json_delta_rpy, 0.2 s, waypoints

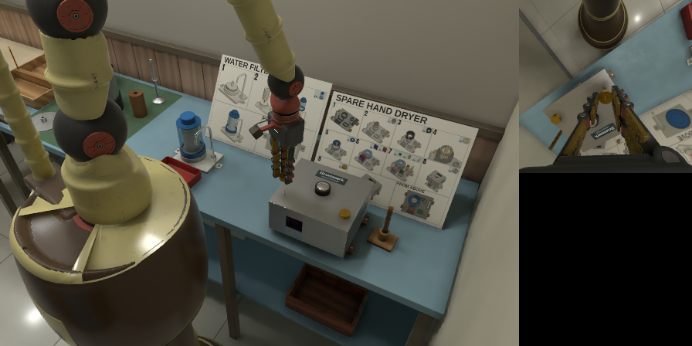R 435 -137 201, 1 0 -100, 32 95 0, 26. Base. Camera -236 -666 969, 55 50 -67, 66 -75 -2

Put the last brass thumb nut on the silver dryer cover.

{"arm": {"position": {"x": 0.7, "y": -0.3, "z": -20.7}, "rotation": {"roll": 0.0, "pitch": -0.2, "yaw": 0.0}, "grip": 0.12}, "base": {"forward": 0.0, "left": 0.2, "turn_left": 0.0}}
